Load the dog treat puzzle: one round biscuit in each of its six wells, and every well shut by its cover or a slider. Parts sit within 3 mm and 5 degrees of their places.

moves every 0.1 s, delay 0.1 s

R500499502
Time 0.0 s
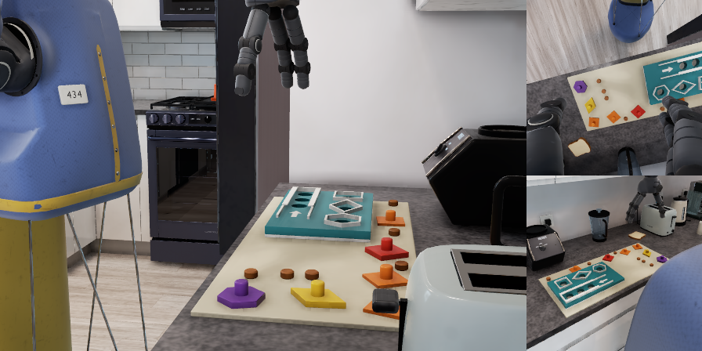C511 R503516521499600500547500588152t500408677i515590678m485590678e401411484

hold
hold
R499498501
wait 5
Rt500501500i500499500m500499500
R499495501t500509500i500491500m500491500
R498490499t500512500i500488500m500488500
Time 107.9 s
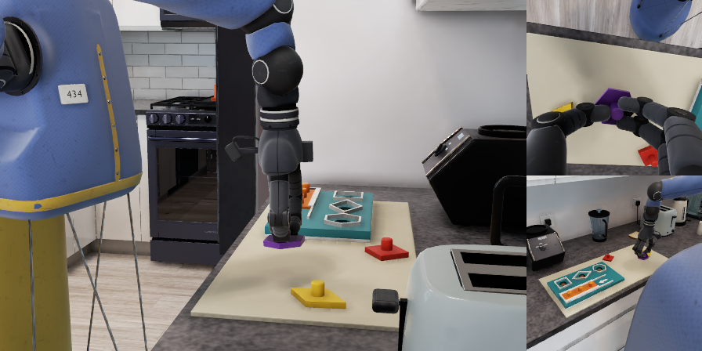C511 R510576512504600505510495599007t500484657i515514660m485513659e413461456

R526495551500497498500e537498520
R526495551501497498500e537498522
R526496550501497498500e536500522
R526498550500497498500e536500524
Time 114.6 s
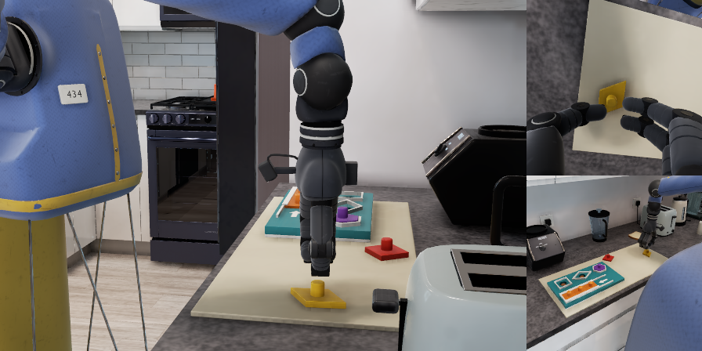C511 R521580480500600506504494600021t500477659i515521660m485521660e417462457

hold
hold
hold
R499504501
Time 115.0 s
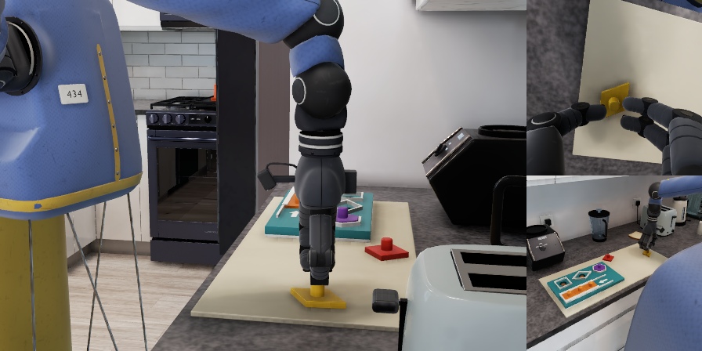C511 R520582479500600506504494600021t500477659i515521660m485521660e417463457

R498509501
R498512501
R499511501
R500508501500500499500
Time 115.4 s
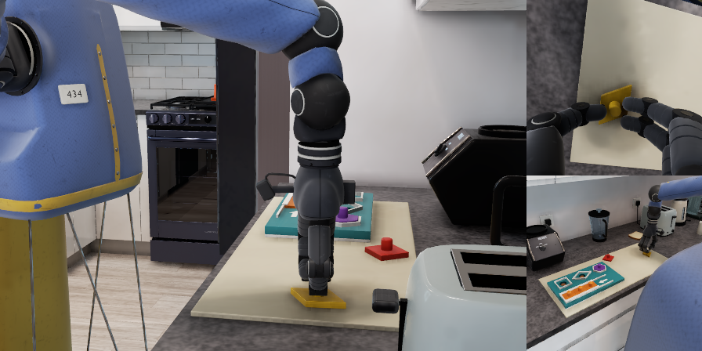C511 R520586479500600506504494600021t500477659i515521660m485521660e417465456

R500503501
R499500502
hold
hold
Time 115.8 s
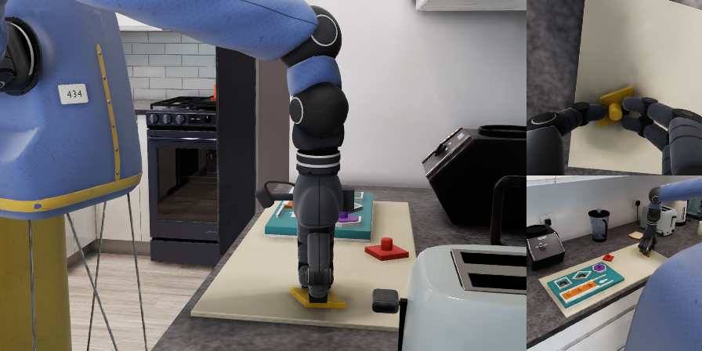C511 R520589479501600506504494600021t500477659i515521660m485521660e417467456

R500498501
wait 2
R500498501t500505500i500495500m500495500
R501498501
Rt500505500i500495500m500495500
Rt500504500i500495500m500495500
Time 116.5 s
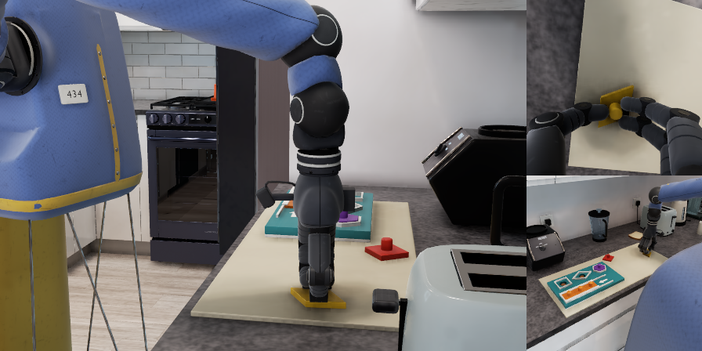C511 R520588479501600506504494600013t500481659i515517660m485517660e417467456

Rt500503500i500496500
Rt500499499i500500499m500500499
Rt500501498i500499499m500499499
R499498502t500503497i500498498m500497498
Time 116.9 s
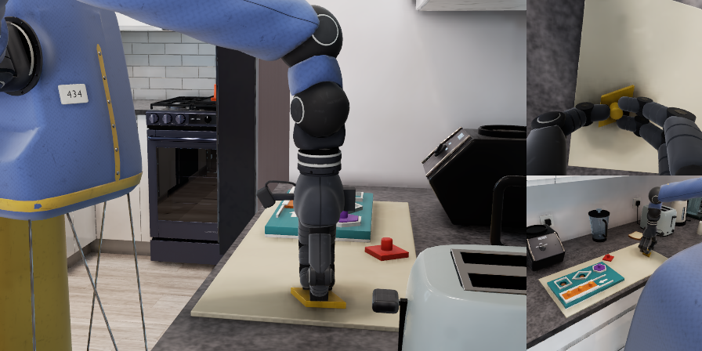C511 R520588479501600506504494600010t500482659i515515660m485515660e417467456

R500491504500501500500t500505497i500497498m500496498
R501482508500502500500e502491504
R504473521499505500500t500505498i500496499m500495498
R507468535499509501500
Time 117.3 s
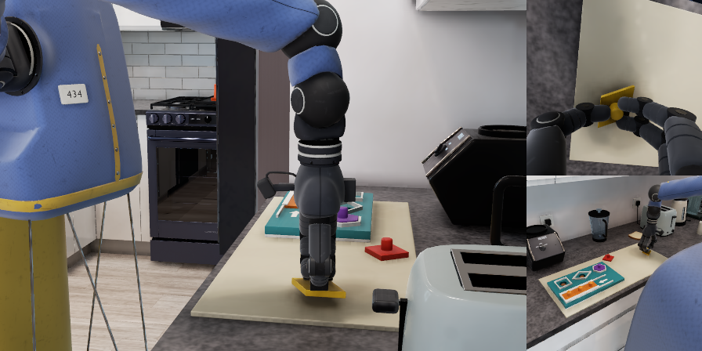C511 R521584481501600506506494600008t500484657i515514659m485514659e417465456

R509470546499513501500
R510477551500515501500e521492514
R510483554500516501500i500496498e524494516
R511486555500516501500m500495498e526494518
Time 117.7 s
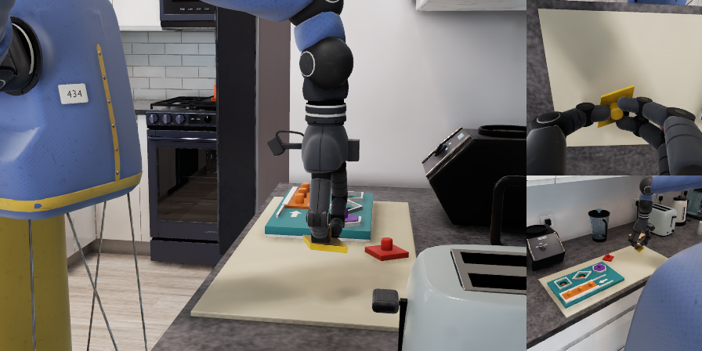C511 R524573500501600504525496597007t500484658i515514659m485514659e423459461

R511488556500516501500e528485524
R512490556500516501500e529484526
R511492556500516501500e529493523
R510495556501516501500e529502521
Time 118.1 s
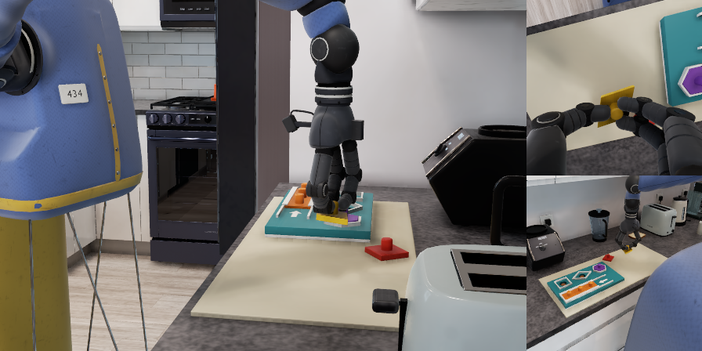C511 R529569524500600503548497588007t500484658i515514659m485513660e434453471

R511495555501516501500e530504522
R511497555501516501500e531503525
R512497556501516501500e530492532
R511499557500516501500e529491534
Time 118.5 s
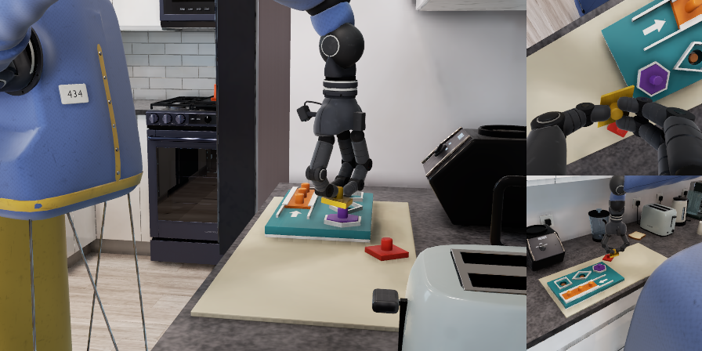C511 R534568546499600503567498574007t500484658i515514659m485513660e447453482

R511500557500516501500e530501531
R510503556501515501500e530510528
R511505555501515501500e530513528
R511507554501515501500e530515529
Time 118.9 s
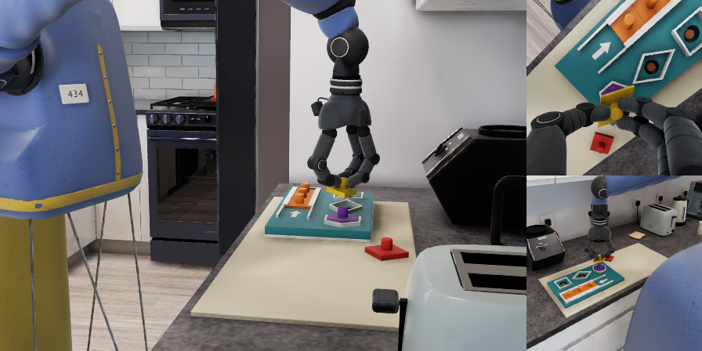C511 R539569570498600503582500557007t500484658i515514659m485513660e460451496

R510510552501513500500e529516529
R509513548501510500500e526517527
R506516535501506500500
R504516521
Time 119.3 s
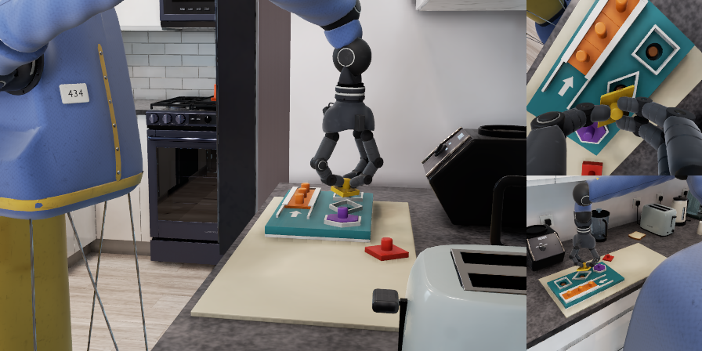C511 R543574591497600504591501541007t500484658i515514659m485513660e472456509

R501511509
R500506503
R499502501
hold
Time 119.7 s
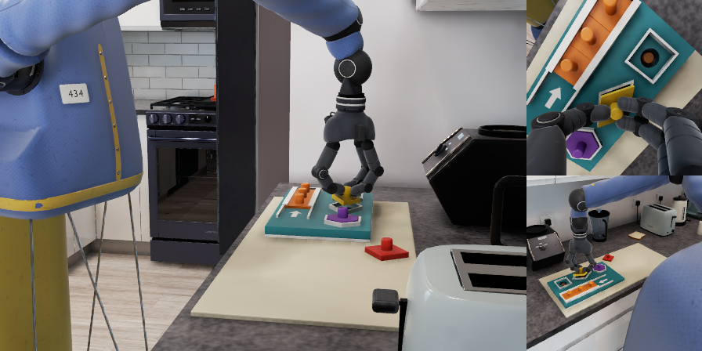C511 R544579594497600505591500540007t500484658i515514659m485513660e476461512

hold
hold
R500499501
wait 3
R499500501499498499500
R499502500499496499500
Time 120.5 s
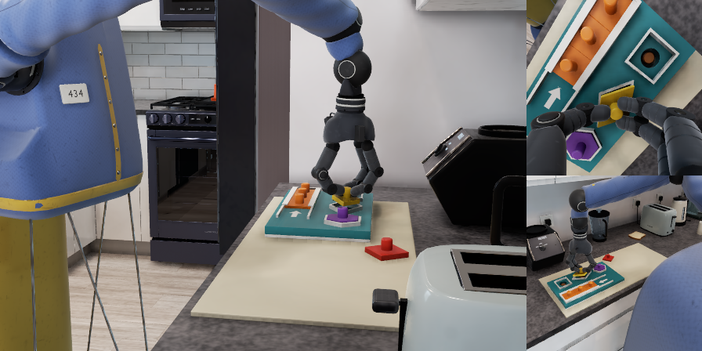C511 R544579594498600505591500541007t500484658i515514659m485513660e476461512

R499503500500496499500
R499504501
R501503501
R502501501
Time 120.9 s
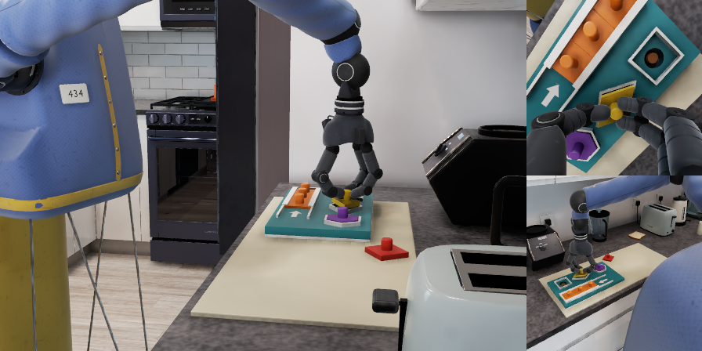C511 R544581594499600505589499545007t500484658i515514659m485513660e476462512

R501501502499500498500
R499502502499500495500t500504499m500494497
R498503501498500493500
R498504501498500493500
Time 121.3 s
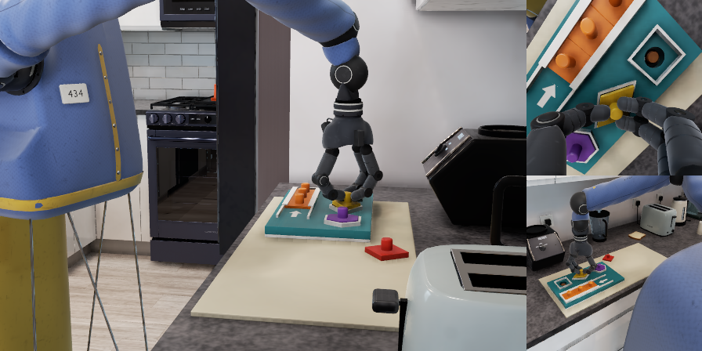C511 R544582594502600504589497545007t500484658i515513659m485513660e475462511

R498502501499500495500
hold
hold
R500499502
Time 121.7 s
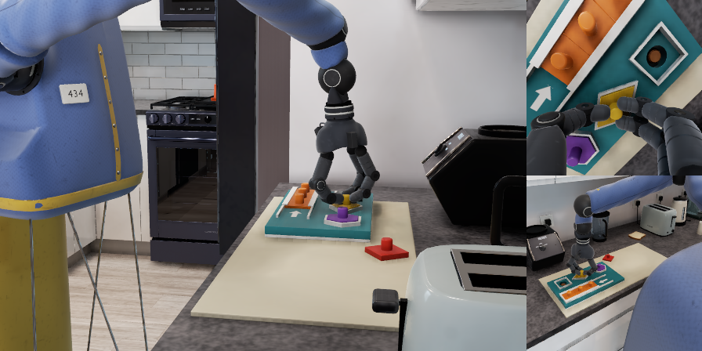C511 R544583594509600503589491545007t500484658i515513659m485513660e474462509

Rt500504499i500497499m500496498
Rt500501500i500499500m500499500
Rt500499500i500501500m500501500
Rt500497500i500502500m500502500e500499501
Rt500496500i500504500m500503500
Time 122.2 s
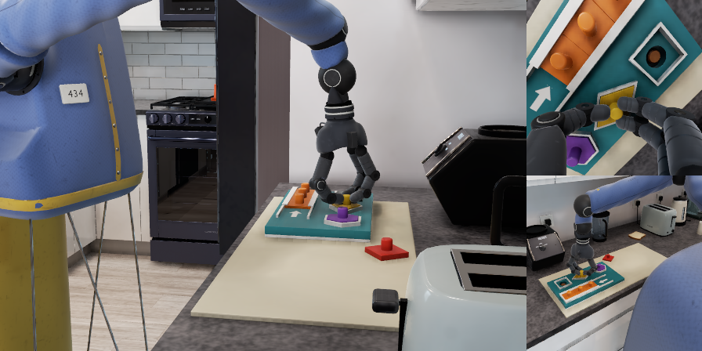C511 R544583594509600503589491545008t500483659i515514660m485514660e474462509

Rt500495500i500505500m500504500
Ri500506500m500506500
Ri500504500
hold
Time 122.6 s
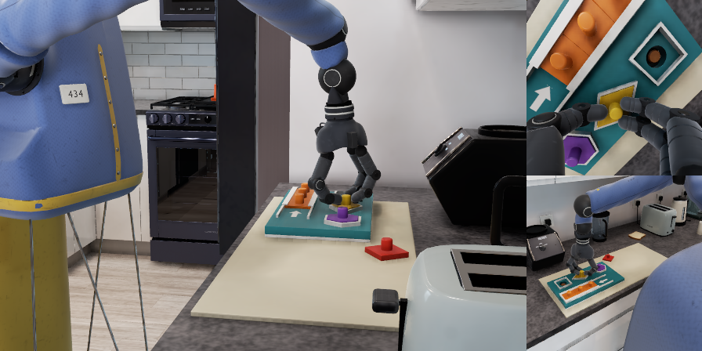C511 R544583594509600503589491545018t500478659i515519660m485518660e474461510

hold
R500498501
R500492500500499500500
R500484497500498500500
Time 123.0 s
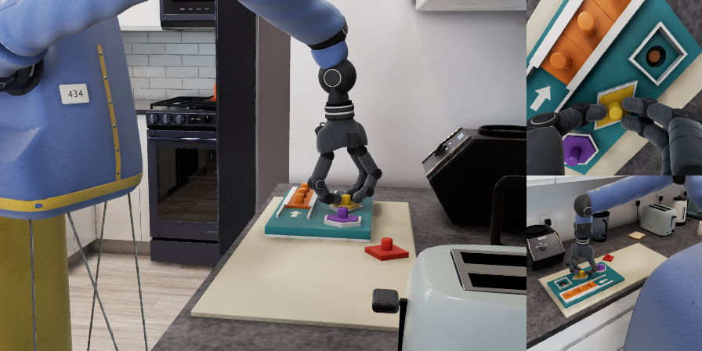C511 R544583594509600503589491545021t500478658i515521660m485521660e474461510

R501474489500493500500
R503468479499487501500
R505471469499483501500e482480487
R507477463500482501500e481483485
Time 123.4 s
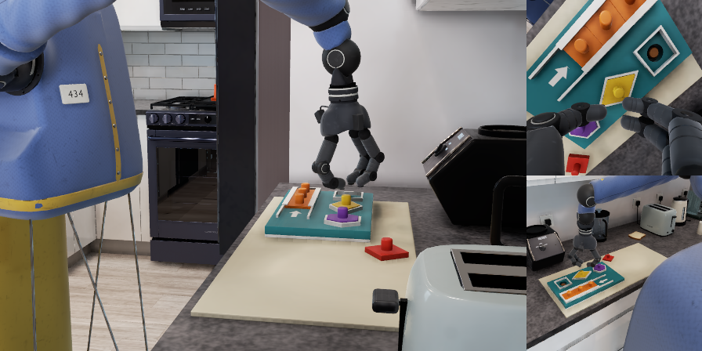C511 R545572587508600503582492557021t500478658i515521660m485521660e470456507

R507484459500482501500e482488484
R508488457499482501500
R507493457499482500500
R507495456499482500500
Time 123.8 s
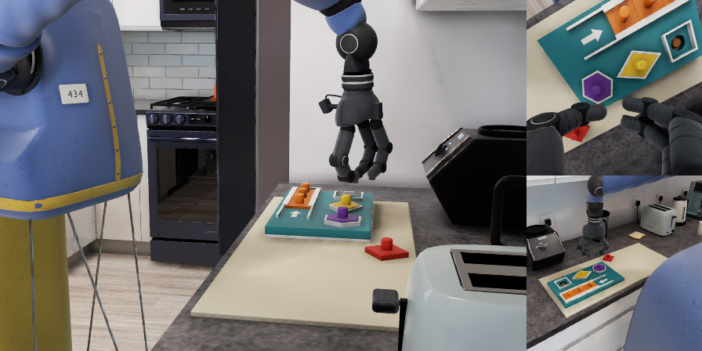C511 R548566566505600506561492579021t500478658i515521660m485521660e460449498

R507500456499482501500e490497490
R507504456499482501500e493498493
R508509458498482500500e496502494
R507513459498482500500e498505494
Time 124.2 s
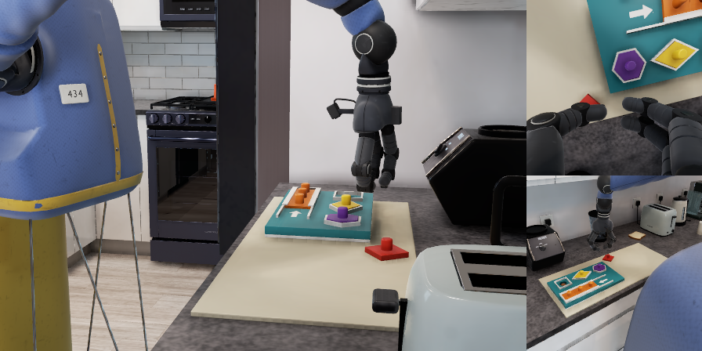C511 R551567550503600506541493591021t500478658i515521660m485521660e456447495

R506520463499483500500e501509495
R505524469499486500500
R503525480499491500500
R501521492499495500500
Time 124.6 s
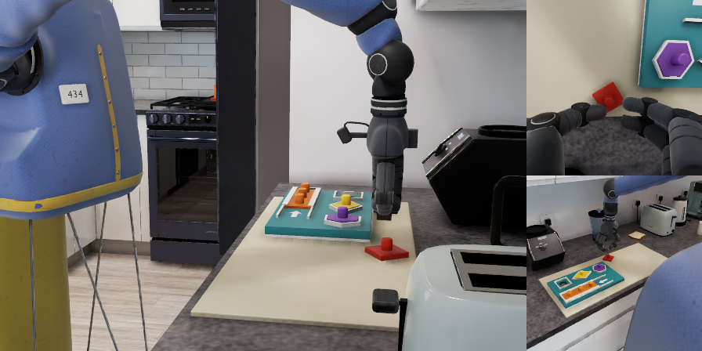C511 R554576534501600506520494598021t500478658i515521660m485521660e456450492

R500513499
R500506501
hold
hold
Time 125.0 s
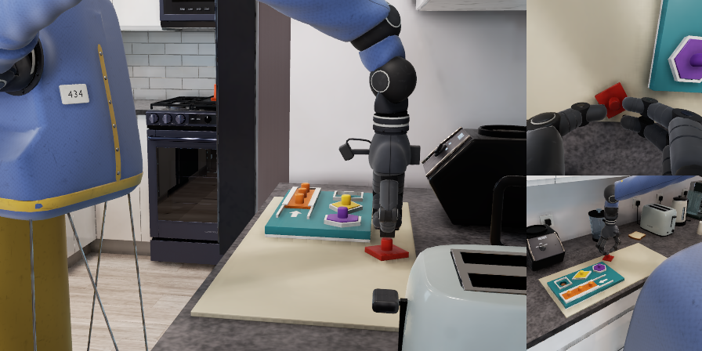C511 R554582533501600506517494598021t500478658i515521660m485521660e457454492

hold
R499504501
R499510501
R499513501
R500512501
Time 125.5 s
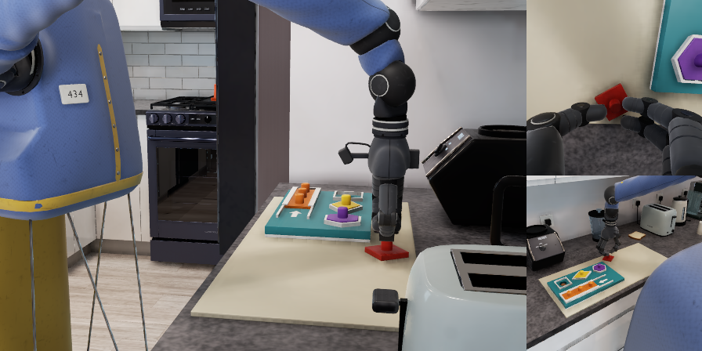C511 R554584533501600506517494598021t500478658i515521660m485521660e458455491

R500508502
R499504502
hold
hold
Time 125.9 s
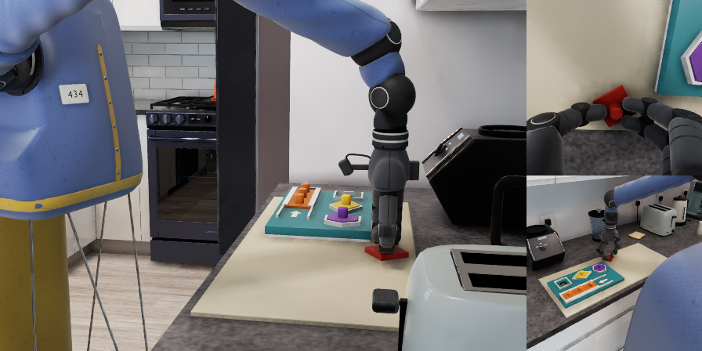C511 R554588533501600506517494598021t500478658i515521660m485521660e459458491

hold
Rt500507500i500495500m500495500
hold
Rm500495500
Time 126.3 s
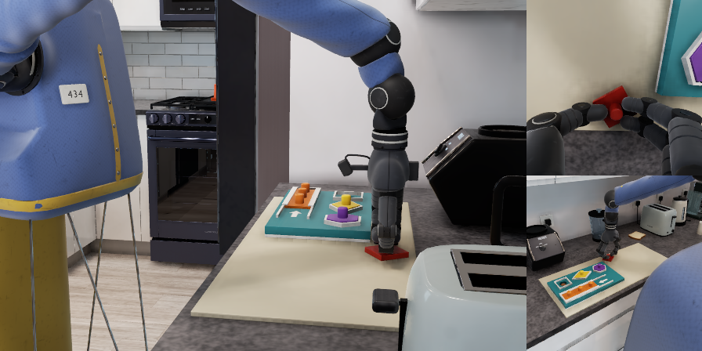C511 R554588533501600506517494598016t500480659i515519660m485519660e459458491

Rt500503500i500495500m500495500
Rt500499499i500500499m500499499
Rt500500498i500499499m500498498
R500495502t500501498
